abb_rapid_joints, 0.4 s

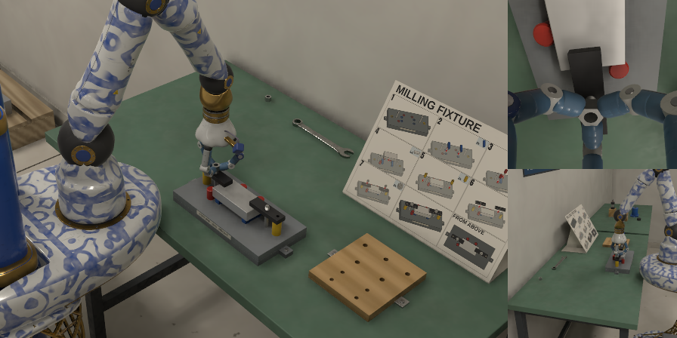R joints 39 17 34 136 -18 31 -134, 367 -41 88, 0 0 -100, -80 59 0, 12, tips 0 -15 131, 11 7 131, -12 7 131. Torso joints 575. Base. Camera -596 -1168 1196, 56 58 -60, 74 -67 4
MoveAbsJ [39.1,16.8,34.3,136.1,-18.2,31.1,-133.8], vmax, fine, tool0;
g_MoveTo 12.2;
Set_thumb [0.0,-15.3,131.4];
Set_index [11.4,6.7,131.3];
Set_middle [-11.8,6.9,131.3];
Set_torso [575.0];
Set_base [0.0,0.0,0.0];

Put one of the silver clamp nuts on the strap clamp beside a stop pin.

MoveAbsJ [38.7,17.2,33.9,136.2,-18.7,30.6,-133.2], vmax, fine, tool0;
g_MoveTo 0.0;
Set_thumb [0.0,-10.6,128.6];
Set_index [3.7,2.7,126.5];
Set_middle [-5.1,2.9,126.4];
